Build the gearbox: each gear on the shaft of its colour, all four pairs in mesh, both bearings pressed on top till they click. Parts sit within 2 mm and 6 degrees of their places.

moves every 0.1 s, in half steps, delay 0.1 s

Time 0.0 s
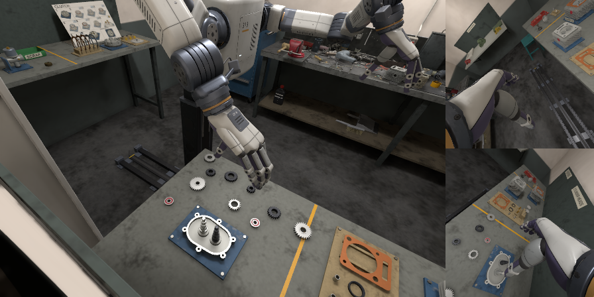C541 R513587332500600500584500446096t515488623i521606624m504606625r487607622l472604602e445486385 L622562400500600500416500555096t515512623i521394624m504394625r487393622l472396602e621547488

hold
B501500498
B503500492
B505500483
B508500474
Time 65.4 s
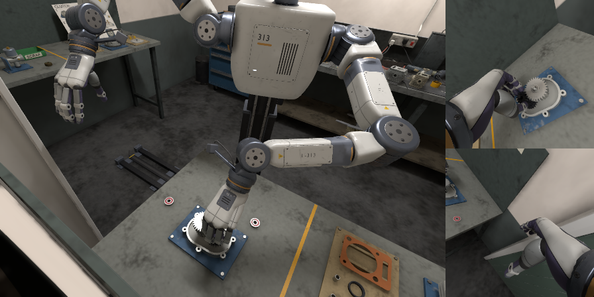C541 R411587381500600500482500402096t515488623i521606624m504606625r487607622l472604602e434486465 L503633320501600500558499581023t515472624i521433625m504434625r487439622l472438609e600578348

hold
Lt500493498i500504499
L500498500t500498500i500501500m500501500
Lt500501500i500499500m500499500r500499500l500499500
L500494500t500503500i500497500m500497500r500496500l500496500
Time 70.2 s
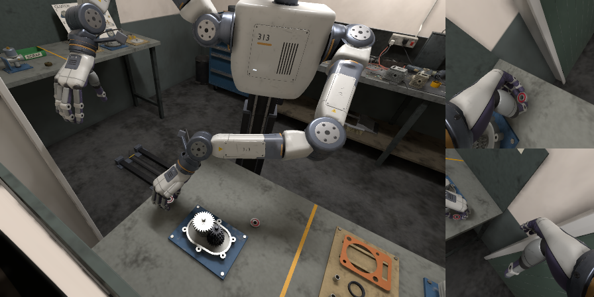C541 R411587381500600500482500402096t515488623i521606624m504606625r487607622l472604602e434486464 L465648351500600500587500549024t515473624i522434625m504434625r488439622l473437609e570588359

L569430437500488500500e567460457
L579434428500486498500e572462462
L583440425500484498500e575468468
L579450428500486500500e572472474
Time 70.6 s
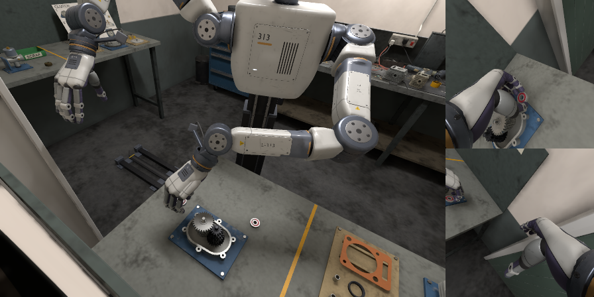C541 R412587381500600500482500402096t515488623i521606624m504606625r487607622l472604602e433486464 L479632339500600500583500556024t515473624i522434625m504434625r488439622l473437609e583580351

L563472442500488500500
L546494460502492500500
L523502479
L507502493500498498500
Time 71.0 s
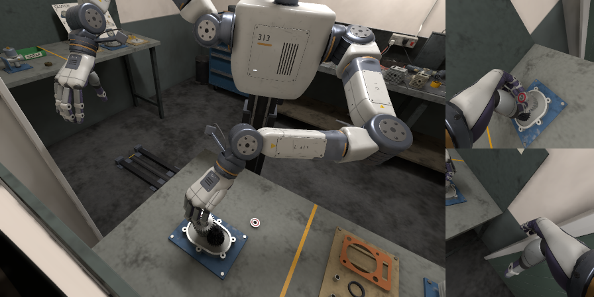C541 R412587381500600500482500402096t515488623i521606624m504606625r487607622l472604602e434486465 L493626326499600500577500564024t515473624i522434625m504434625r488439622l473437609e596577348

hold
hold
L498506502496500501500
L498510502492500501500
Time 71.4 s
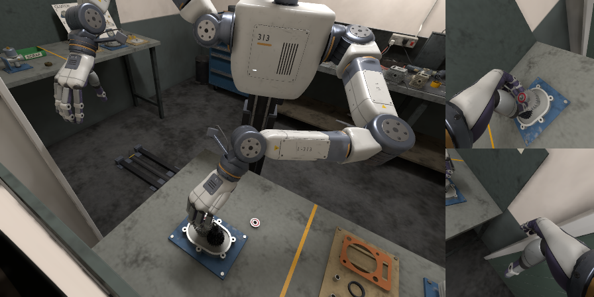C541 R411587381500600500482500402096t515488623i521606624m504606625r487607622l472604602e434486465 L494626325500600500577500564024t515473624i522434625m504434625r488439622l473437609e596577347

L500510502494500501500
L500506502
L500506500
L498506500
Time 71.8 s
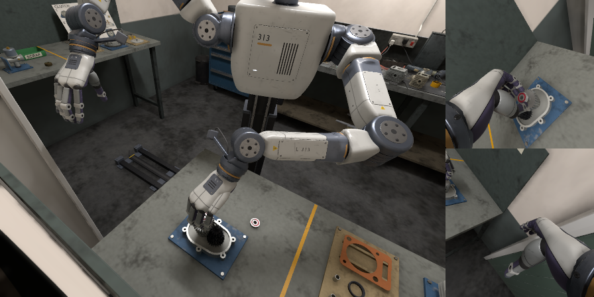C541 R412587381500600500482500402096t515488623i521606624m504606625r487607622l472604602e434486465 L494628325499600496576503564024t515473624i522434625m504434625r488439622l473437609e597578348

L500506500
L500506500
hold
hold
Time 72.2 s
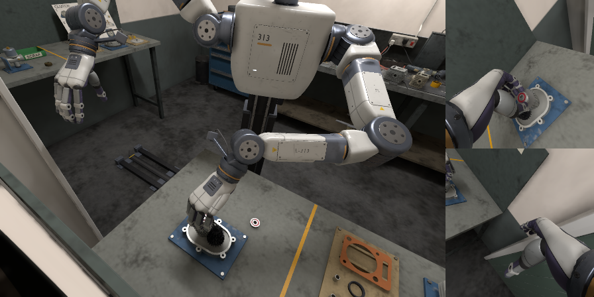C541 R411587381500600500482500402096t515488623i521606624m504606625r487607622l472604602e434486465 L494629325499600496577503564024t515473624i522434625m504434625r488439622l473437609e596579348

hold
L500506500
L500512500502500500500
L500510500
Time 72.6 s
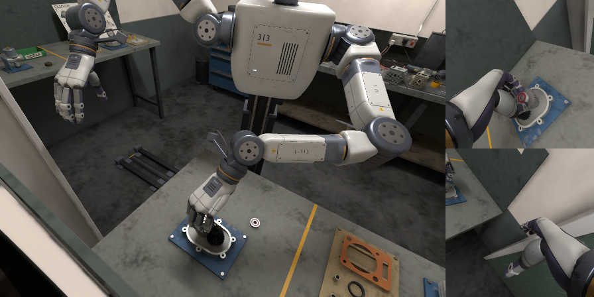C541 R411587381500600500482500402096t515488623i521606624m504606625r487607622l472604602e434486465 L494630325499600497577503564024t515473624i522434625m504434625r488439622l473437609e596579348

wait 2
Lt500494499i499504499
Lt500498500i500501500m500501500
L500498500t500501500i500499500m500499500r500499500l500499500
L500496500t500503500i500497500m500497500r500496500l500496500
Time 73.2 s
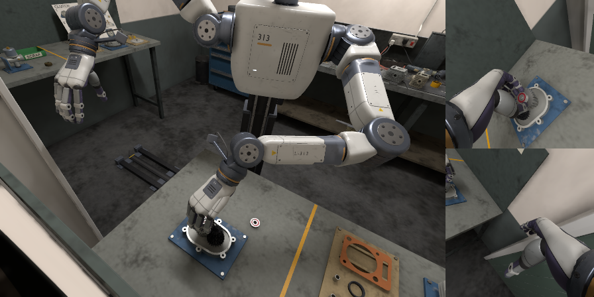C541 R411587381500600500482500402096t515488623i521606624m504606625r487607622l472604602e434486465 L494631325499600497577502564025t515473624i521433626m504434625r488439622l473437609e596580349

L500488500502500500500t500503500i500497500m500496500
L500480498506500499500
L500484498i500498500r500493500l500492500
Lm500499500r500493500l500493500
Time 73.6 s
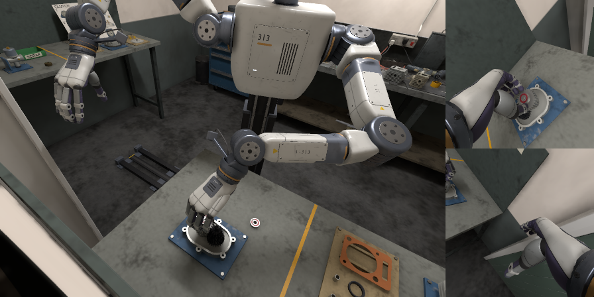C541 R412587381500600500482500402096t515488623i521606624m504606625r487607622l472604602e434486465 L494628325500600500576500564031t515476624i521430626m504430626r488435622l473433610e596579348

hold
hold
Lt500494500i500506500m500507500r500506500l500505500
Lt500488500i500512500m500512500r500512500l500511500
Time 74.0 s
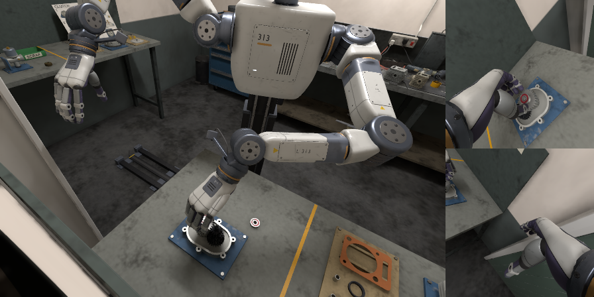C541 R411587381500600500482500402096t515488623i521606624m504606625r487607622l472604602e434486465 L494628325500600500577500564032t515477624i521429625m504429626r488429622l473426610e596578348

Lt500491500i500510500m500509500r500509500l500509500
Lt501487497i499507498m500503499r500506500l500507500
Lt500498500i500503500m500503500r500503500l500504500
Lt502487495i499508497m500505498
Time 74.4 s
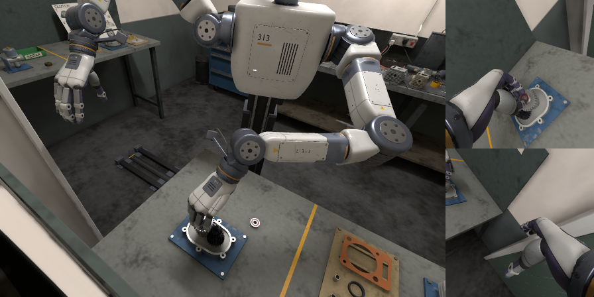C541 R411587381500600500482500402096t515488623i521606624m504606625r487607622l472604602e434486465 L494628325500600500577500564009t515464623i521441625m504439625r488439622l472437610e596578348

Lt504472486i499517493m501511496
Lt500497499i500502499m500502499
Lt500497499i500503499m500501500
Lt500511504i501496501m500496502
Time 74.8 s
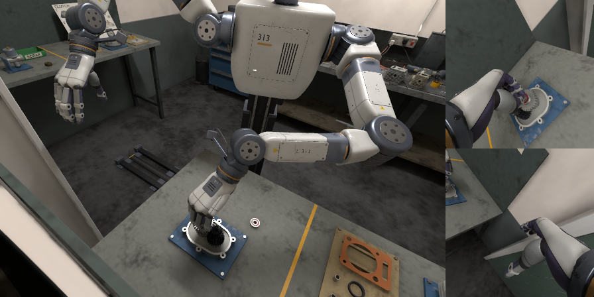C541 R411587381500600500482500402096t515488623i521606624m504606625r487607622l472604602e434486465 L494628325500600500577500564000t516454620i520445623m504447623r488441622l472439610e596578348

Lt500507503i500498501m500498501
L500508500t500507503i500496501m500498501
L498516500t501491497i500504499m500502499
L498520500t503478491i499511496m500506498
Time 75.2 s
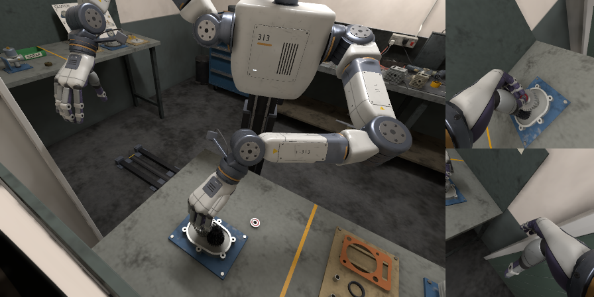C541 R412587381500600500482500402096t515488623i521606624m504606625r487607622l472604602e434486465 L494629325500600500576500564005t515463624i521442625m504443625r488441622l472439610e596578348

L500524500t500500501i500498501m500499501
L502528500t500501501i500498501m500498501r500505500l500504500
L500534498l500505500
L500542498
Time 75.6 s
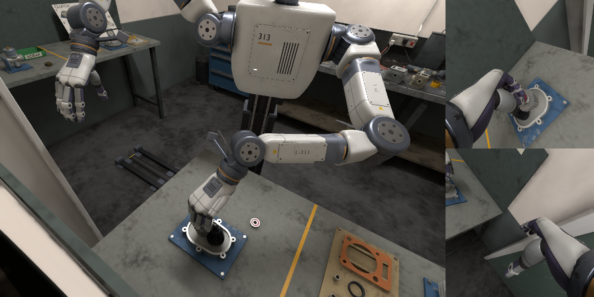C541 R412586381500600499482499402096t515488623i521606624m504606625r487607622l472604602e434486464 L494629325498600499577502564000t515457622i521445624m504446623r488443622l472441610e596579349

L500548498503500496500t501499500m500498502e497510506
Li500499500m500499501
L502546498t501498500
L502532498
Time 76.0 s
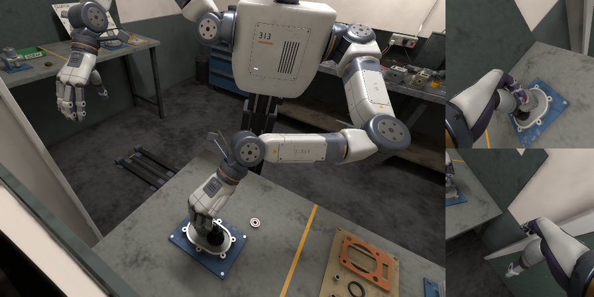C541 R412586382500600499482499402096t515488623i521606624m504606625r487607622l472604602e433486464 L493629325498600499577502564000t515457622i521445623m504445624r488446622l472444610e596579349

L501516496t501496499i500501500
L501502496t501494498i500502500m500501500
L500490498
L500486498t501496499i500501500
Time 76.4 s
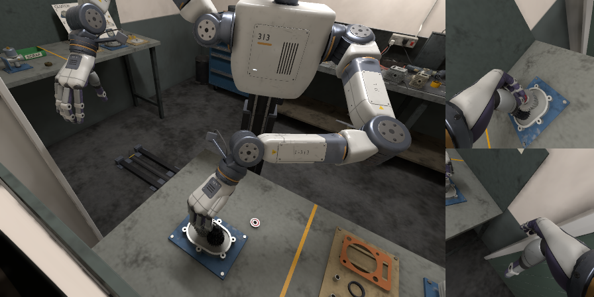C541 R412587381500600500482500402096t515488623i521606624m504606625r487607622l472604602e433486464 L494629325500600500577500564000t515457622i521445624m504445624r488446622l472444610e596578348

L500490500t500510503i500497501m500496501r500495500l500495500
Lt500510503
Lr500496500
Lt500509501i500493501m500493501r500493500l500493500
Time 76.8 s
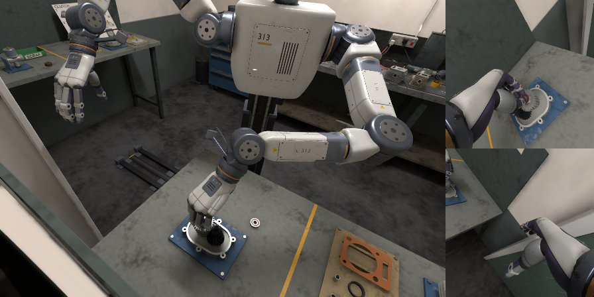C541 R412587381500600500482500402096t515488623i521606624m504606625r487607622l472604602e433486464 L494627325500600500577500564005t515463624i521442625m504442625r488442622l472440610e596577348

Lt500515500i500486500m500486500r500486500l500491500
Lt500513500i500487500m500487500r500489500l500491500
Lm500492500r500492500l500491500
Lr500497500
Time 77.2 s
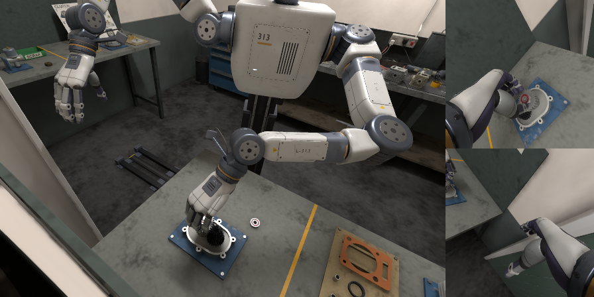C541 R411587381500600500482500402096t515488623i521606624m504606625r487607622l472604602e433486464 L494627325500600500577500564032t515476624i521430625m504429625r488430622l472431610e596577348

hold
L500504500
L502516500
L502528500
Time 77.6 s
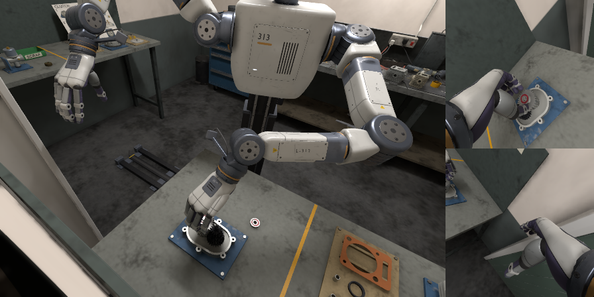C541 R411587381500600500482500402096t515488623i521606624m504606625r487607622l472604602e433486464 L494628325500600500577500564035t515478624i521428625m504428625r488428622l472426610e596577348

L502522500
hold
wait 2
Lt500494500i500504500m500505500r500505500l500504500
hold
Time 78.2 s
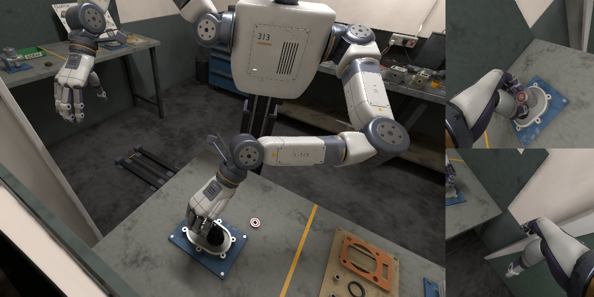C541 R411587381500600500482500402096t515488623i521606624m504606625r487607622l472604602e433486464 L494632325500600500577500564035t515478624i521428625m504428625r488428622l472426610e596580349

Li500504500m500505500r500505500l500504499
Lt500497500i500504500m500503500r500503500l501504499
Lt500494499i500502500m500501500r500504500l500504500
L500500500500498500500t501487497i500506499m500503499
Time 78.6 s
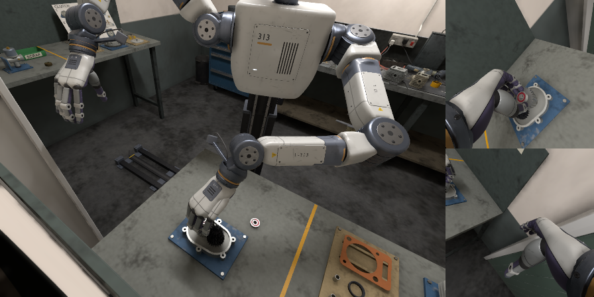C541 R411587381500600500482500402096t515488623i521606624m504606625r487607622l472604602e433486464 L494631325500600500577500564026t515473625i521432625m504433625r488434622l472432609e596580349

L500498500t502480494i500509497m500504498
L500496500t502482494m500505498
Lt502481494i500511497m500507498r500502500l500503500
hold
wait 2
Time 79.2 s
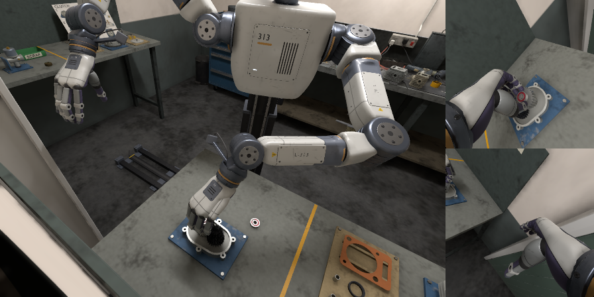C541 R412587381500600500482500402096t515488623i521606624m504606625r487607622l472604602e433486464 L494631325500600500576500565023t515471624i522433625m504433625r488438622l472436609e596580349

L498494500t501486496i499508498m500505498
Lt500495499i500503500m500502500
Lt500501500i500499500m500499500r500499500l500498500
L502490500t500503500i500497500m500496500r500496500l500496500
L510476503500498500500t500504500i500494500m500494500r500494500l500494500
L527470508500492500500t500509500i500492500m500492500r500488500l500488500
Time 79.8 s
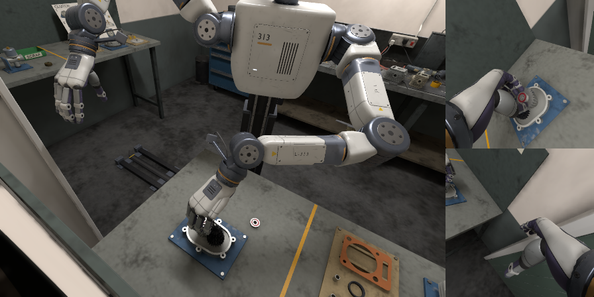C541 R411587381500600500482500402096t515488623i521606624m504606625r487607622l472604602e433486464 L494630325500600500576500565026t515473624i522432625m504432625r488437622l472435609e596579349

L563480515500484500500t500507500i500496500m500495500r500490500l500489500e555494496
L596498523500476500500e584506504
L613520528500472500500e595516513
L615538528502472498500l501500500
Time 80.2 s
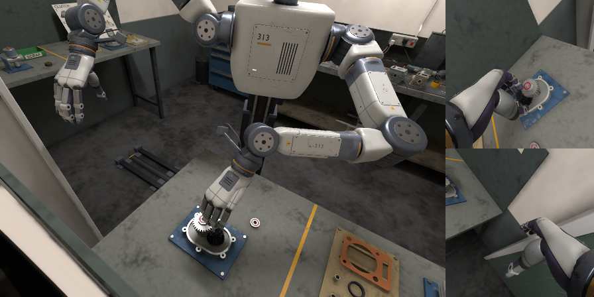C541 R411587381500600500482500402096t515488623i521606624m504606625r487607622l472604602e433486464 L503626328500600500570501571040t515480624i522425625m503425626r488426622l472424610e607578348

L605554527502476498500
L592564523500478498500
L560562516500484498500
L533552509502492500500i499500500
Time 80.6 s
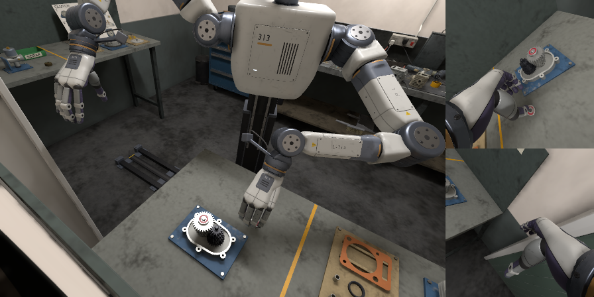C541 R412587381500600500482500402096t515488623i521606624m504606625r487607622l472604602e434486465 L528636334500600500554501584040t515481624i522426625m503425625r488425622l473423610e626585355

L514530504
L504512501500498498500
hold
hold
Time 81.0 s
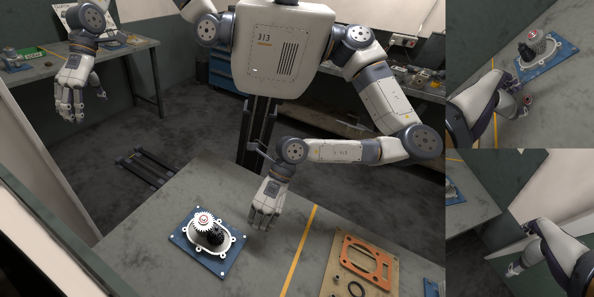C541 R412587381500600500482500402096t515488623i521606624m504606625r487607622l472604602e434486465 L533643335500600500550500586041t515481624i521425625m503425625r488425622l473423610e629588358

L500516500t500499500m501501500r500502500l500502500
L500532500t501494499i500503499m501502499e497508504
L500538500t500499500i500501500m500501500e497510506
L498532500t501492499i500504500m500502500e497510506
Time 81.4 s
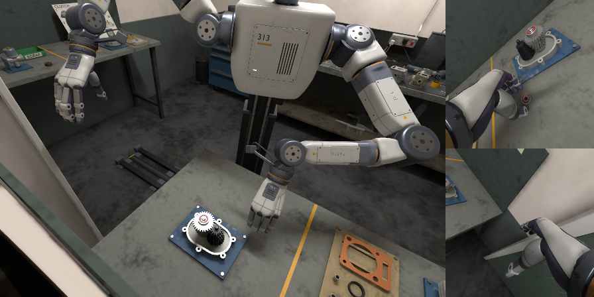C541 R412587381500600500482500402096t515488623i521606624m504606625r487607622l472604602e434486464 L533647335500600500550500587039t515480624i521426625m504426625r488426622l473424610e629589358

L498520502t500501500i500499500m500499500
Lt500493499i500503499m500502499
Lt499503500i501499500m500501500
Lt499503501m500501501
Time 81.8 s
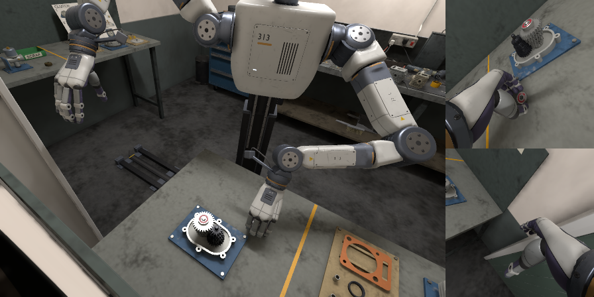C541 R412587381500600500482500402096t515488623i521606624m504606625r487607622l472604602e433486464 L533651335500600500550500587032t515475624i521428625m504427625r488427622l473425610e628591359

Lt500499501i500502501m500504501r500505500l500504500
Li500503501
L502504500500500500500t500496500i500504500m500505500r500505500
L502504500t500495500i500506500m500505500r500505500l500504500
Lt500496499i500503499m500501499l500505500
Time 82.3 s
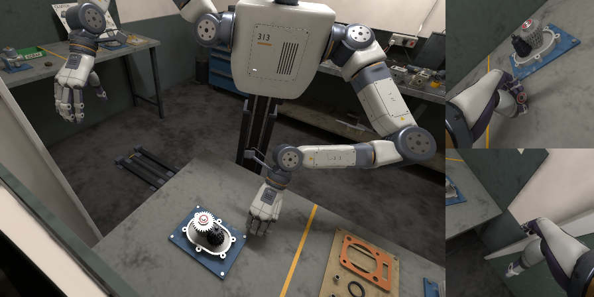C541 R411587381500600500482500402096t515488623i521606624m504606625r487607622l472604602e433486464 L533651335500600500550500587030t515476625i521429626m504432626r488431622l473428610e628591359

Lt501492498i500504499m500502499r500505500l500507500
L500504498500498500500t501489498i500504499m500502499
hold
hold
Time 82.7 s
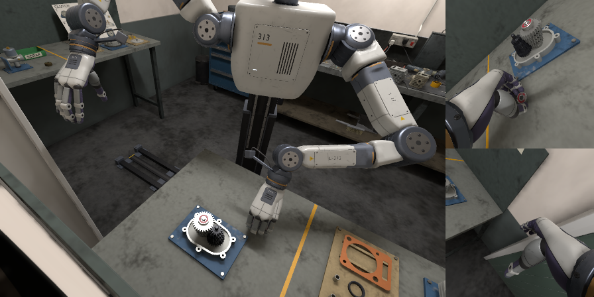C541 R412587381500600500482500402096t515488623i521606624m504606625r487607622l472604602e433486464 L533651336500600500550500587025t515473624i521433625m504433625r488437622l472435610e628591359

L500502498t501490498i499505499m500504499r500501500l500501500
Lr500502500
Lt500490498i500506499l500501500
L500502498498498500500
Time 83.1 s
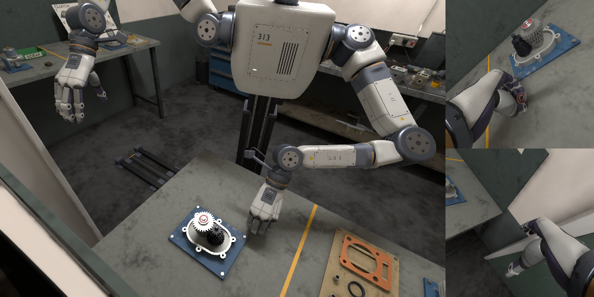C541 R412587381500600500482500402096t515488623i521606624m504606625r487607622l472604602e433486464 L533651335500600500549500587024t515473625i521434625m504434625r488439622l472437610e628591359

hold
L500498498
L498482498
L495460495
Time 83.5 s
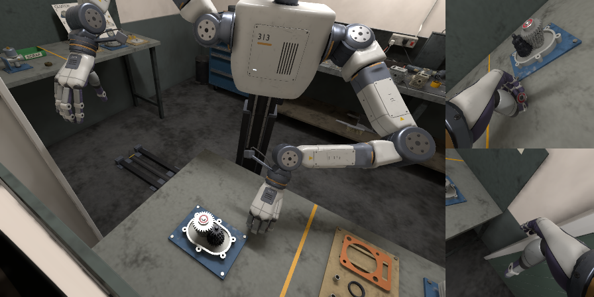C541 R411587381500600500482500402096t515488623i521606624m504606625r487607622l472604602e433486464 L533650335500600500549500587023t515472625i522434626m504434625r488439622l472437610e628591359

L476440487
L453430477
L430428466e435466463
L415430458502502500500t501491498i499505499e418462462
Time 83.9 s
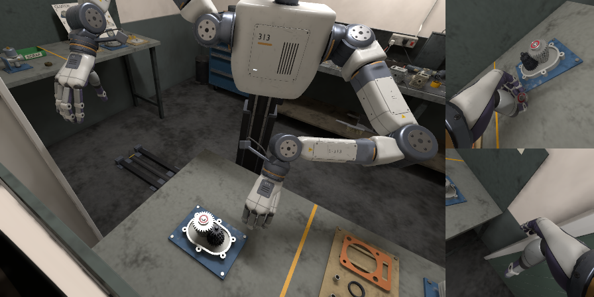C541 R412587381500600500482500402096t515488623i521606624m504606625r487607622l472604602e434486464 L526638332500600500549500587023t515472625i522434626m504434625r488439622l472437610e624587356

L408438453e412462468
L413452456500502500500e412470478
L430474464t501492498
L451496475
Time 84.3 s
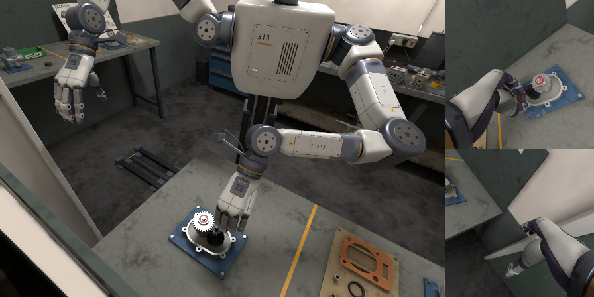C541 R411587381500600500482500402096t515488623i521606624m504606625r487607622l472604602e434486464 L507626322500600500550500587024t515472625i521434626m504434625r488439622l472437610e606580349

L476506487t500492498i500505499
hold
hold
hold
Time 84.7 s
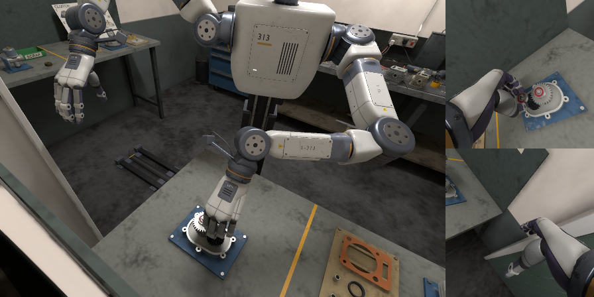C541 R411587381500600500482500402096t515488623i521606624m504606625r487607622l472604602e434486464 L503626319500600500550500587024t515473625i521434626m504434625r488439622l472437610e599579348

L500504502502500502500
L500508500
L500508498502500502500
L500506500
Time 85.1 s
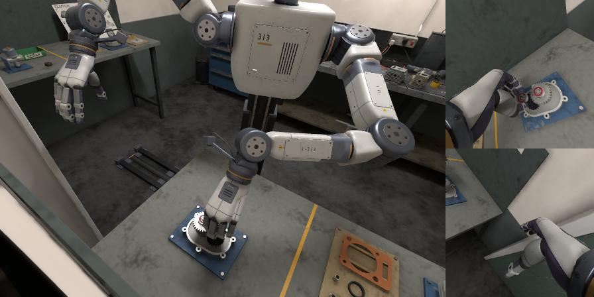C541 R411587381500600500482500402096t515488623i521606624m504606625r487607622l472604602e433486464 L503627320499600501550500587024t515473625i521434626m504434625r488439622l472437610e599580349

L500504500
L500504500
L500506500
L500506500
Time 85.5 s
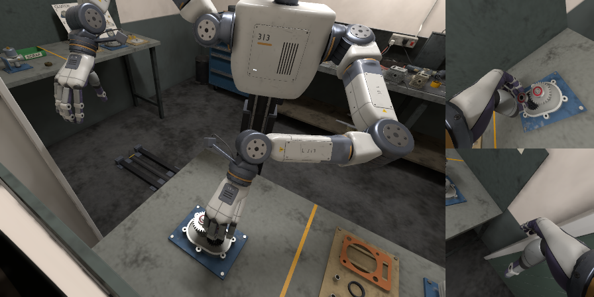C541 R412587381500600500482500402096t515488623i521606624m504606625r487607622l472604602e434486464 L503628320498600501550500587024t515473625i521434626m504434625r488439622l472437610e599581349

L500504500
hold
hold
hold
L500506500
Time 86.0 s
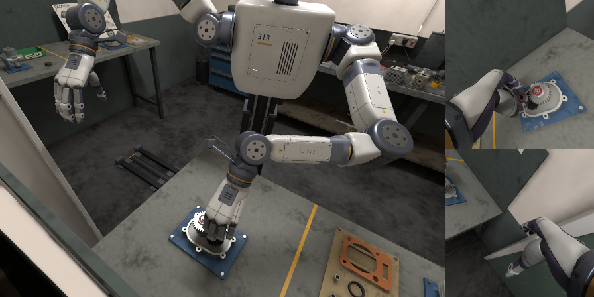C541 R412587381500600500482500402096t515488623i521606624m504606625r487607622l472604602e433486464 L502629320498600501550500587024t515472625i521434626m504434625r488439622l472437610e599581349

L500512500502500498500
L500510500
L500504500
hold
